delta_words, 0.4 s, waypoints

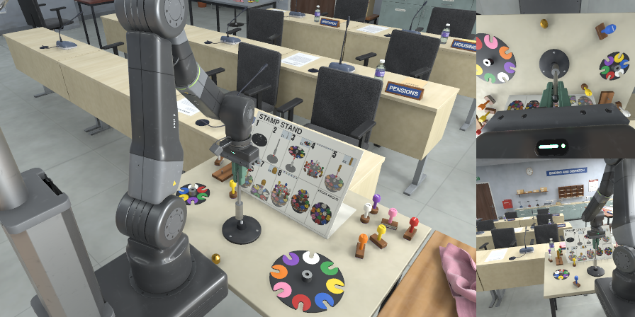R -7 641 858, -1 100 0, -77 -1 63, 9. Base. Camera 850, -1 55 83, 100 2 0

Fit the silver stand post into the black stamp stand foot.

R right 6 down 3 near 6 tipright 1 close 9 B500500500
